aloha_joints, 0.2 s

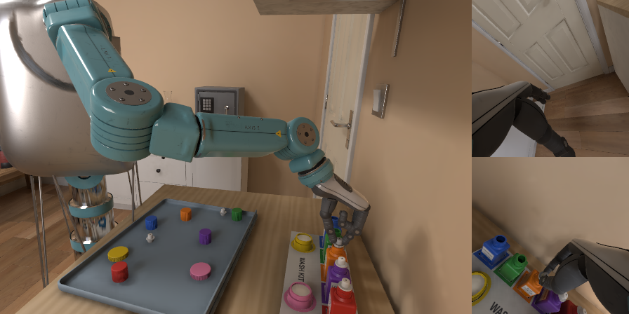R joints 21 60 -22 82 35 -56 49, 489 -552 116, 1 0 -100, 82 -58 1, 1, tips 16 34 124, 17 56 126, 6 45 63. L joints -25 51 -4 117 21 -44 35, 335 369 44, 0 0 -100, -100 0 0, 96, tips 15 12 123, 21 -106 124, 4 -106 125. Torso joints 382. Base. Camera 111 -915 419, 37 89 -28, 93 -38 2
[-0.429, 0.899, -0.076, 2.045, 0.366, -0.775, 0.607, 1.00, 0.015, 0.012, 0.123, 0.021, -0.106, 0.124, 0.004, -0.106, 0.125, 0.365, 1.042, -0.382, 1.424, 0.604, -0.975, 0.851, 0.01, 0.016, 0.034, 0.124, 0.017, 0.056, 0.126, 0.006, 0.045, 0.063, 0.382, 0.000, 0.000, 0.000]

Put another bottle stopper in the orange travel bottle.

[-0.423, 0.897, -0.079, 2.046, 0.365, -0.782, 0.607, 1.00, 0.015, 0.012, 0.123, 0.021, -0.106, 0.124, 0.004, -0.106, 0.125, 0.368, 1.022, -0.392, 1.391, 0.597, -0.955, 0.840, 0.00, 0.018, 0.044, 0.121, 0.018, 0.046, 0.122, 0.006, 0.045, 0.062, 0.382, 0.000, 0.000, 0.000]
